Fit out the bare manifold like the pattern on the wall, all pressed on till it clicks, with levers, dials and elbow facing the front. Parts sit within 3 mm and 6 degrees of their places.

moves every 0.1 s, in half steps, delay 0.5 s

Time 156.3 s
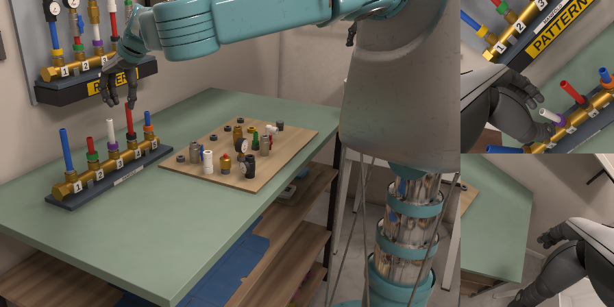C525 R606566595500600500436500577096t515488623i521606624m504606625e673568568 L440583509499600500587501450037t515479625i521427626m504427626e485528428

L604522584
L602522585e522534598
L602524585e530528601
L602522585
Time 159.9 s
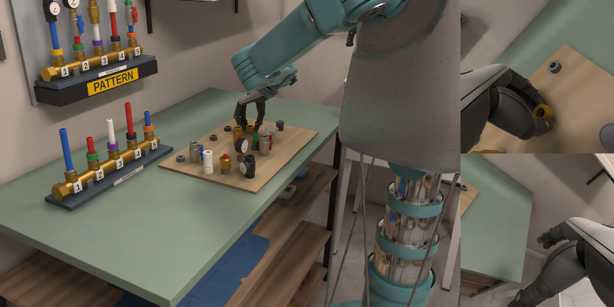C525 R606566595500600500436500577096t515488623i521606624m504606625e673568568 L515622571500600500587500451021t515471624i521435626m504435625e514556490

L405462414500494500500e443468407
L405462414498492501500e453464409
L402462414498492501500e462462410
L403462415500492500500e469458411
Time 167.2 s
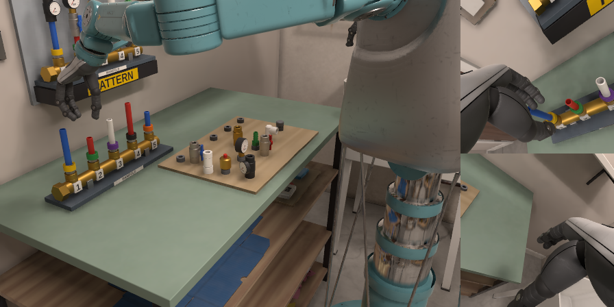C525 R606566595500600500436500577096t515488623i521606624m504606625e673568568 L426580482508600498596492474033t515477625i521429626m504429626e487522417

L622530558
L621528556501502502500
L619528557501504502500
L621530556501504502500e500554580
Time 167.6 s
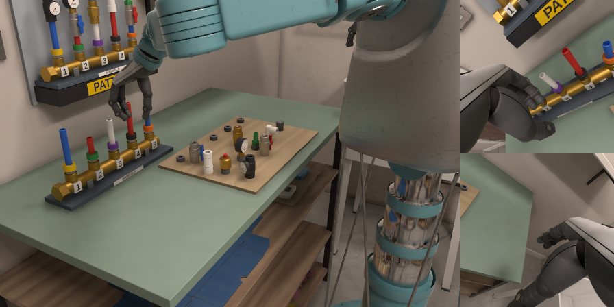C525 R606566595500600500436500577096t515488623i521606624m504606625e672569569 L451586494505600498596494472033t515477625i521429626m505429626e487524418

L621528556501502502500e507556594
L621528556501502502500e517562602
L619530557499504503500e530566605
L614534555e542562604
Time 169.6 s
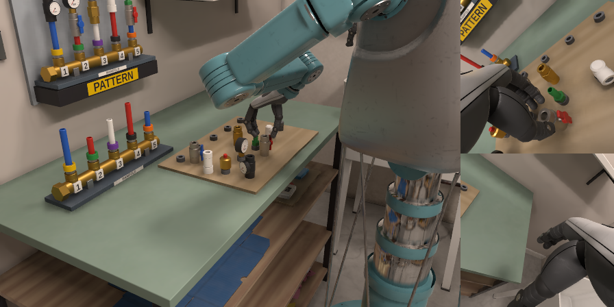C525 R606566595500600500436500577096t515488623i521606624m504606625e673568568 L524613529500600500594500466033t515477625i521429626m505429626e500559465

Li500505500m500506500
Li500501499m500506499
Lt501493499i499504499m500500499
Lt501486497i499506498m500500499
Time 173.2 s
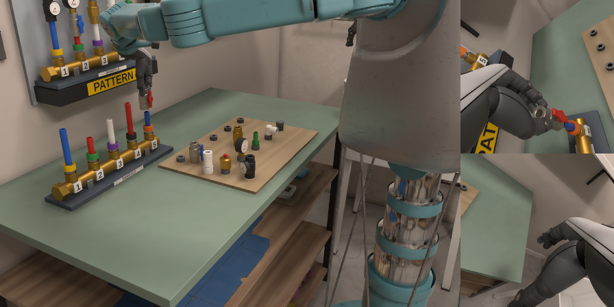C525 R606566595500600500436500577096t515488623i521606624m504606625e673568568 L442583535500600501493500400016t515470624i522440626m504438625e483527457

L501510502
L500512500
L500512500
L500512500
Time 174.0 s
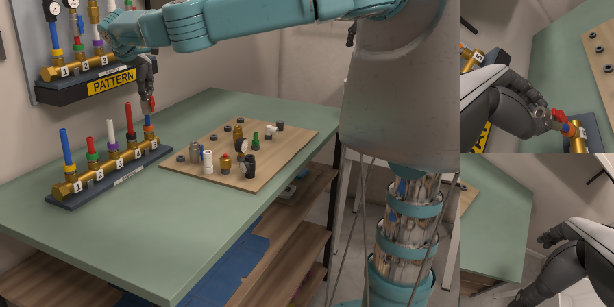C525 R606566595500600500436500577096t515488623i521606624m504606625e673568568 L443587534504600502494503400016t515470624i522440626m504438625e484529458

L501512497
L501516497
L503520496
L502524495
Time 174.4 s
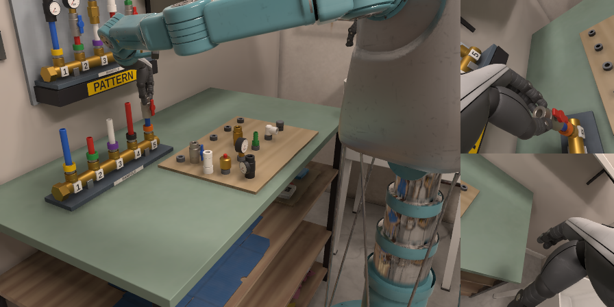C525 R606566595500600500436500577096t515488623i521606624m504606625e673568568 L443589534504600502494503400016t515470624i522440626m504438625e484530458

L502528495
L502532495
L504536494
L496502502500500500500
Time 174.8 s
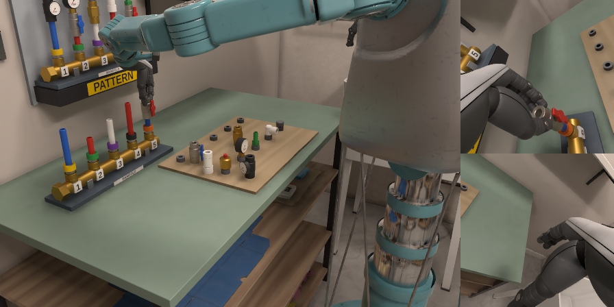C525 R606566595500600500436500577096t515488623i521606624m504606625e673568568 L443589535504600503494504400016t514470624i522440626m504438625e484531458

L497500499497502499500
L498502501
hold
hold
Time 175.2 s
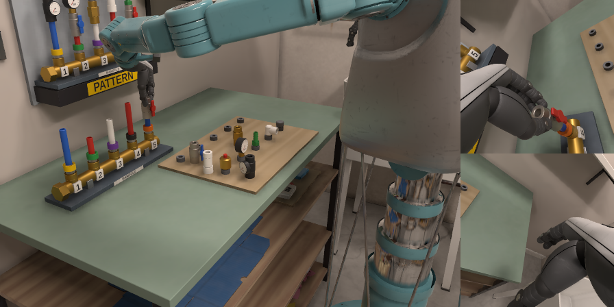C525 R606566595500600500436500577096t515488623i521606624m504606625e673568568 L443590534503600504494504400016t514470624i522440626m504438625e484531458

hold
hold
L501502497t501493498i499505498m500502499
L501500497t500501500i500499500m500499500
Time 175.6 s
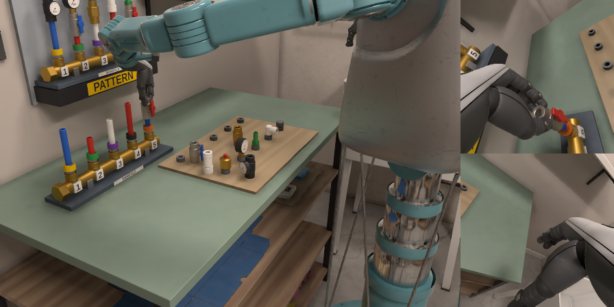C525 R606566595500600500436500577096t515488623i521606624m504606625e673568569 L443590534504600503494503400016t515470624i522440626m504438625e484531458

hold
L500496500t500502500i500499500m500498500
L500486500t500502500i500498500m500498500
L505472496500502500500t500503500i500497500m500497500
L531464477498504501500t501506500i500491500m500494500
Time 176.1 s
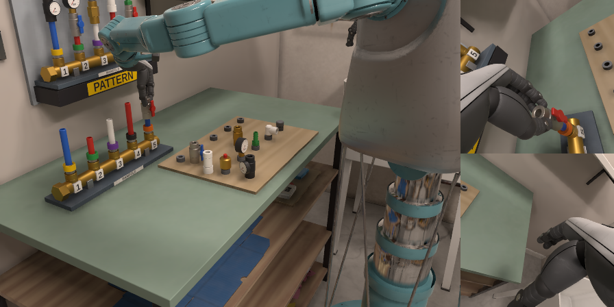C525 R606566595500600500436500577096t515488623i521606624m504606625e673568569 L443590534504600503494503400017t514471624i522439626m504437625e484531458

L562466453498508501500t501501500i500496500m500498500
L587490435498512501500t501504500i500494500m500495500
L600516426498516501500t500502500e506488391
L604534425498518501500i499497499e514486398
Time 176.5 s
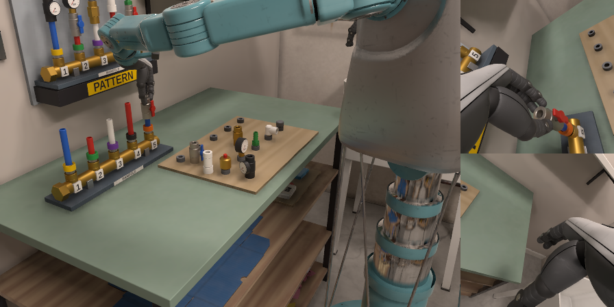C525 R606566595500600500436500577096t515488623i521606624m504606625e673568569 L443587534504600503493503400023t514473624i522436626m504434626e484530457

L603542423500520500500
L598554427500520500500
L590566433498518501500
L567576451497514499500
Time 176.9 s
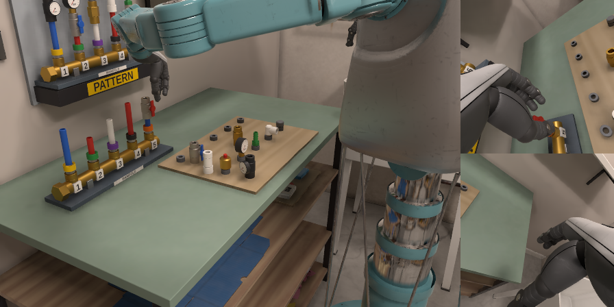C525 R606566595500600500436500577096t515488623i521606624m504606625e673568568 L459584522502600501485501401033t515477624i522429626m504429625e483527435

L545578468497510499500
L523564483500506500500
L508542494500504500500
L502520499
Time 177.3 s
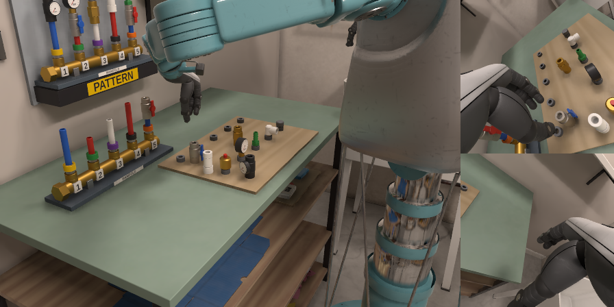C525 R606566595500600500436500577096t515488623i521606624m504606625e673568568 L480595506500600500472500404035t515478624i521428625m504428625e487525419

hold
hold
hold
L500516500501500502500
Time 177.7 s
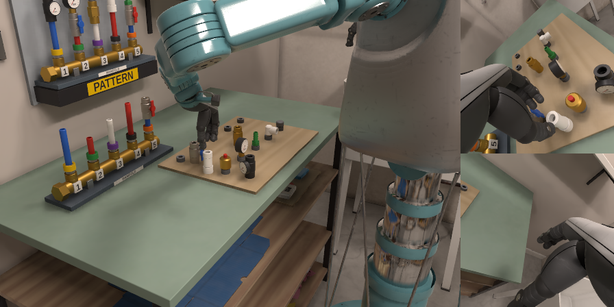C525 R606566595500600500436500577096t515488623i521606624m504606625e673568568 L486608502500600499467500406035t515478624i521428625m504428625e488529418

L500532500
L500546500
L500552500
L500542500e499516516
L500526500t500497500i500502500m500503500
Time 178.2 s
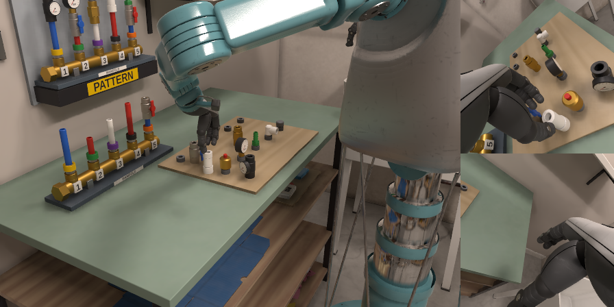C525 R606566595500600500436500577096t515488623i521606624m504606625e673568568 L486609502500600499467500406035t515478624i521428625m504428625e488530418

L498510501503500501500t500495500i500504500m500505500
Lt500495500m500505500
Lt500495500i500504500m500506500
Lt500496500i500504500m500506500
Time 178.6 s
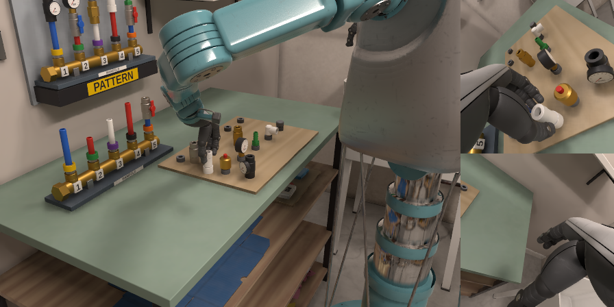C525 R606566595500600500436500577096t515488623i521606624m504606625e673568568 L486619502500600500467500406035t515478624i521428625m504428625e488534421

Lt500496500i500504500m500506500
Lt500496500i500504500m500506500
Lt500496500i500504500m500506500
Lt500501500i500504500m501501499
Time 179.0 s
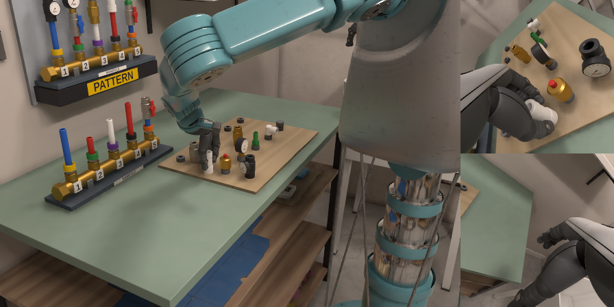C525 R606566595500600500436500577096t515488623i521606624m504606625e673568568 L486621502500600501467500406026t515473624i521432625m504433626e488535422

Lt500498499i501500500m501502499
Lt500492498i500502499m500504498
Lt501486496i500505498m500505498
L500498500t501484495i499508497m500507497
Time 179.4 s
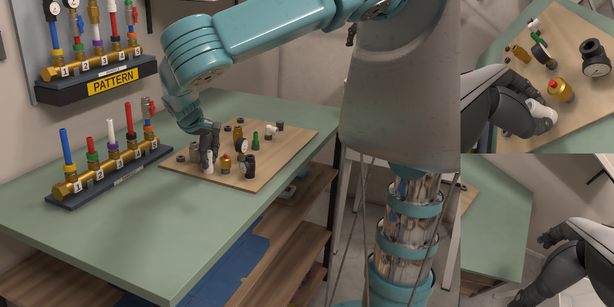C525 R606566595500600500436500577096t515488623i521606624m504606625e673568568 L486621502500600501467500406017t515470625i521436625m504439626e488535422

L500482500500498500500
L496460502500492500500t500490498i500505499m501506498
L485424505500480500500
L469396510500468500500
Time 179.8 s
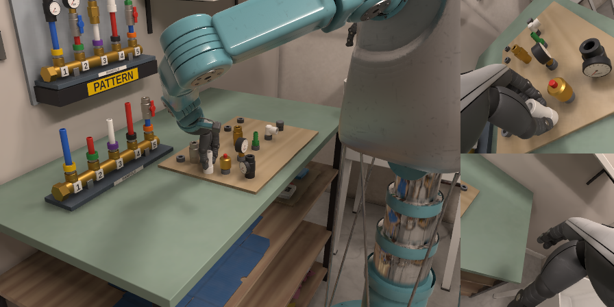C525 R606566595500600500436500577096t515488623i521606624m504606625e673568568 L486621502500600501467500406016t516469624i521438625m504440626e488535422

L443388520500456500500t500490497
L416396528499448498500
L395410536499440498500
L384422539500438500500
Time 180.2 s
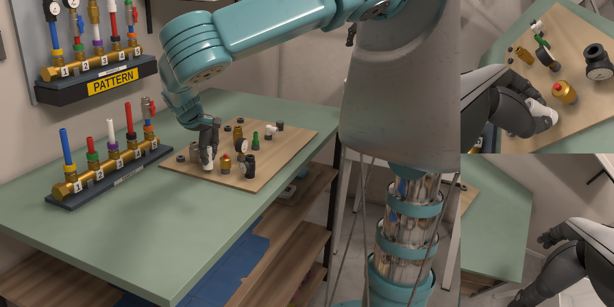C525 R606566595500600500436500577096t515488623i521606624m504606625e673568568 L485616502500600500471500404015t516468624i521438625m504440626e488530419

L380430541500438500500m500507497
L380436541500442500500t501488497i499507498e480492560
L386450540500452500500t501487496m500508497
L399466534501464502500t501486495i499508497
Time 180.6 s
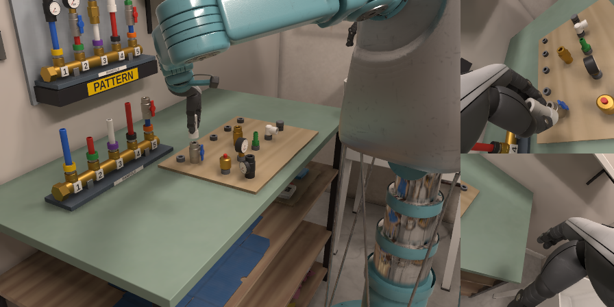C525 R606566595500600500436500577096t515488623i521606624m504606625e673568568 L471593507500600500504500400015t516468624i522438625m504439626e487523417

L433492523501478502500
L464512513501488502500t501486496
L487516506t500489497i500506498m501507497
L496508502t500491498i500505499m501506497
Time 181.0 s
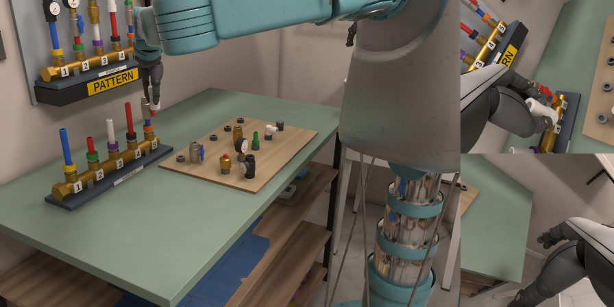C525 R606566595500600500436500577096t515488623i521606624m504606625e673568568 L446578515500600500545500411014t516468624i521438625m504440626e484522429

hold
Lm500506497
hold
L502506499502500508500
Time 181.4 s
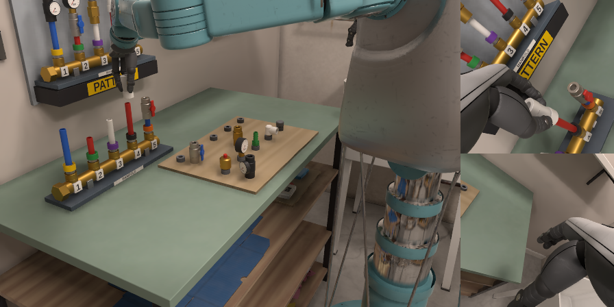C525 R606566595500600500436500577096t515488623i521606624m504606625e673568568 L434577519500600500558500419014t516468624i521438625m504440626e482524436

L503510496502500514500
L505512496501500511500
L502510499
L501512502
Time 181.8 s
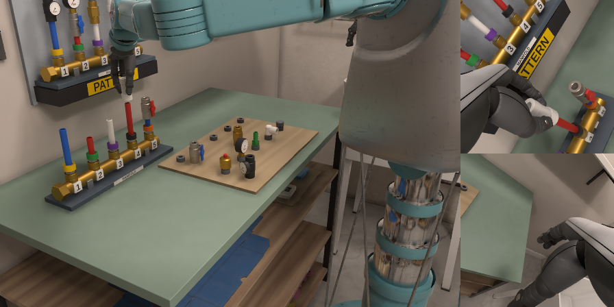C525 R606566595500600500436500577096t515488623i521606624m504606625e673568568 L434577520500600500558501418015t516469624i521438625m504440626e482524437

L500512500
L499512498
L500512500
L500512500
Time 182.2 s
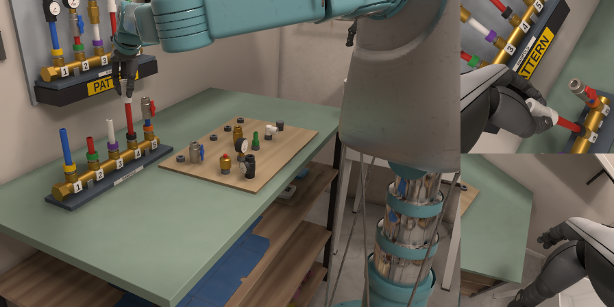C525 R606566595500600500436500577096t515488623i521606624m504606625e673568568 L434579519493600501558505419015t516469624i521438625m504440626e483525434

L500512500
L500512500
L502512499
L504514498500500500500t500489497
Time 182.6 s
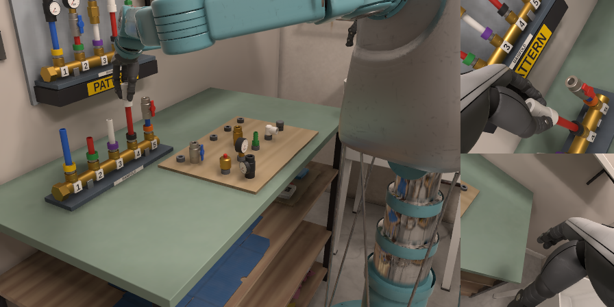C525 R606566595500600500436500577096t515488623i521606624m504606625e673568568 L434582519493600501558505419015t516469624i521438625m504440626e483525435

L504518498t501488496i499506498
L503522496t501486496i499507498m501507497
L503526496i500508497
L503530496
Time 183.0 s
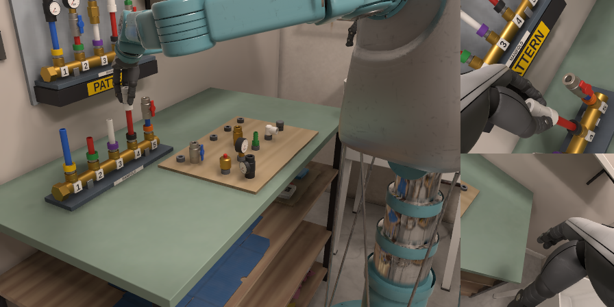C525 R606566595500600500436500577096t515488623i521606624m504606625e673568568 L434584519493600501558505419015t516469624i521438625m504440626e483526435

L505534496t501486496
L505538496
L505542496
L496502502499500498500
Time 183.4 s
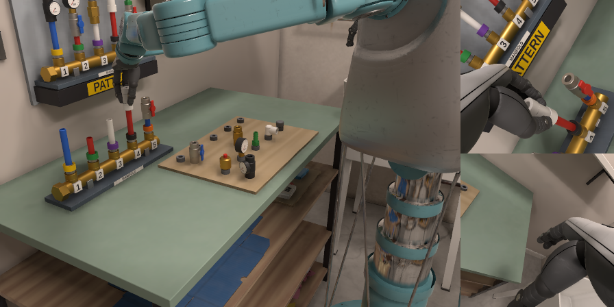C525 R606566595500600500436500577096t515488623i521606624m504606625e673568568 L434584519492600502558507419014t515468624i521438625m504440626e483527434

L498502501
hold
hold
hold
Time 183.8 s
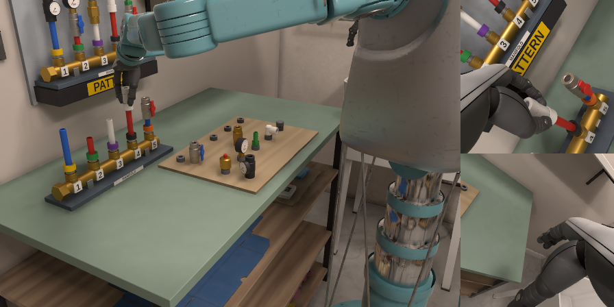C525 R606566595500600500436500577096t515488623i521606624m504606625e673568568 L434585519491600503558508419014t515468624i522438624m504439626e483527434

hold
L502502499497500499500t501490497i499505499m500505498
L502500499t500497500i500501500m500501500
L500498500t500501500i500499500m500499500
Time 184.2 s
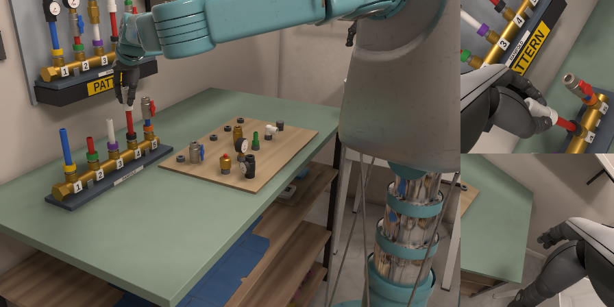C525 R606566595500600500436500577096t515488623i521606624m504606625e673568568 L434584519492600503558507419014t515468624i522438625m504440626e483527434

L500496500t500502500m500499500
L500486500t500502500i500499500m500498500
L501468502t500503500i500498500m500498500
L508434503499498498500t500506500i500494500m500492499
